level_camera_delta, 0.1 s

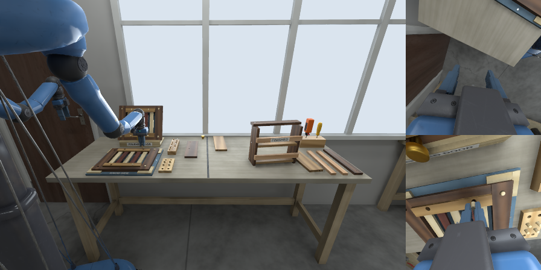R -435 564 1195, 0 100 0, 100 0 0, 10. L -924 357 1187, 0 100 6, 23 6 -97, 63. Base. Camera 648, 0 38 92, 100 0 0

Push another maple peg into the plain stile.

R501503500500500500490 L500500500 B500500500
